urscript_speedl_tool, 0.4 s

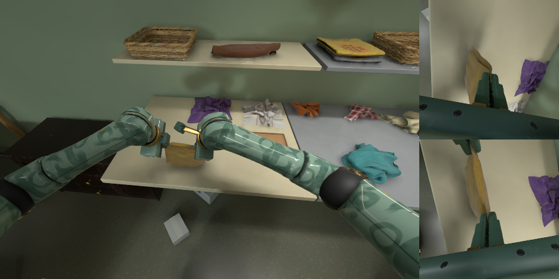R -42 436 389, -30 81 50, 7 -50 86, 3. L -163 434 396, 5 86 51, 8 -52 85, 4. Base. Head 6 46. Camera 1408, 0 72 70, 100 0 0

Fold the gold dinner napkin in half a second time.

speedl(in_tool([0.001, 0.056, -0.004, 0.37, 0.00, 0.13]), a=5) # right
rq_move(244) # right
speedl(in_tool([0.000, 0.055, -0.004, 0.41, 0.00, 0.00]), a=5) # left
rq_move(250) # left
set_base([0.000, 0.000, 0.000])
set_head([0.00, 0.00])
